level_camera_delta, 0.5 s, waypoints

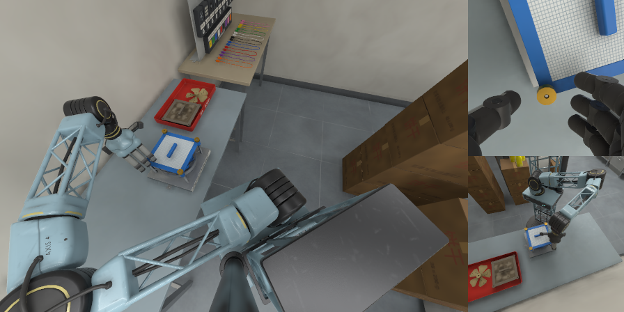R -419 620 336, 5 100 -3, 79 -5 -61, 61, tips 0 -43 175, 30 42 178, 0 41 178, -30 41 178. Camera 805, 0 87 49, 100 0 0

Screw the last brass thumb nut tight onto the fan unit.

R512403495500500500542t500477500i500522500m500522500r500522500
